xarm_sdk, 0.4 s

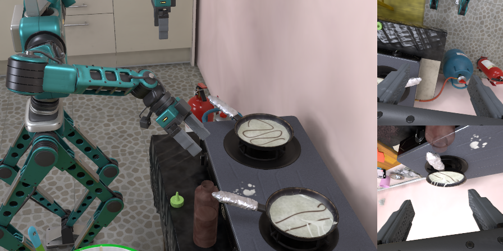R 434 -515 964, 63 -44 -64, 44 88 -17, 88. L 409 -22 1066, 0 0 -100, 0 100 0, 94. Camera 182 -1557 1752, 17 81 -57, 98 -19 2
right.set_servo_cartesian([433.5, -515.2, 963.8, -165.0, 48.5, 165.0])
right.set_gripper_position(796)
left.set_servo_cartesian([409.2, -22.3, 1065.5, -179.9, 0.0, 180.0])
left.set_gripper_position(850)

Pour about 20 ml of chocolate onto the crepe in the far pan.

right.set_servo_cartesian([430.0, -510.0, 891.3, -161.8, 64.5, 161.6])
left.set_servo_cartesian([409.2, -22.4, 1065.5, -180.0, 0.0, 180.0])
